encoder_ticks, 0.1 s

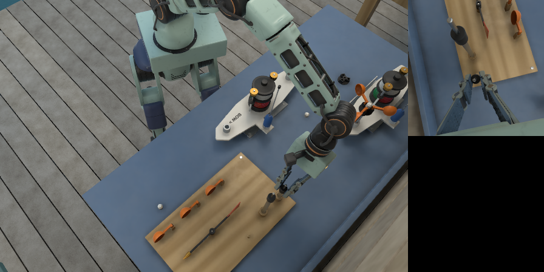R joints -17 47 10 76 -31 61 106, 621 150 100, 14 -31 -94, -91 -42 0, 19. Torso joints 378. Base. Camera 852 -168 1004, -45 15 -88, 31 95 0
1849,2588,2158,2908,1691,2742,3251,19,378,0,0,2048

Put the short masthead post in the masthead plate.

1850,2585,2158,2908,1692,2745,3249,0,378,0,0,2048
